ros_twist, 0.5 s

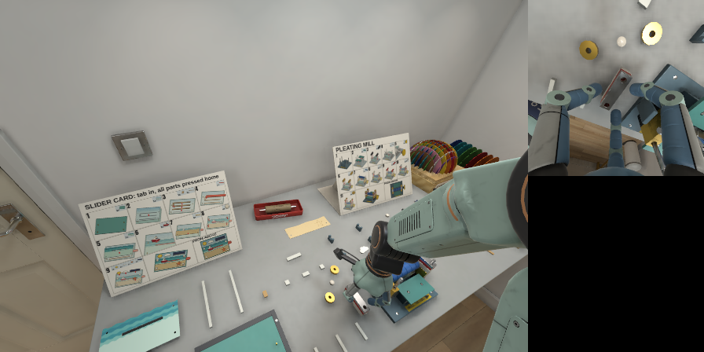R 289 -97 55, 1 0 -100, 29 -96 0, 47, tips 0 -31 147, 27 16 146, -27 15 147. Base. Camera 61 202 668, 79 -8 -60, -10 -100 0

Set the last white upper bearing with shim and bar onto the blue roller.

twist: {linear: {x: -0.001, y: -0.004, z: -0.062}, angular: {x: -0.02, y: 0.00, z: -0.03}}
gripper: {position: 0.047}
thumb: {thumb_x: 0.000, thumb_y: 0.000, thumb_z: 0.000}
index: {index_x: 0.000, index_y: 0.000, index_z: 0.000}
middle: {middle_x: 0.000, middle_y: 0.000, middle_z: 0.000}
cmd_vel: {linear: {x: 0.000, y: 0.000}, angular: {z: 0.000}}
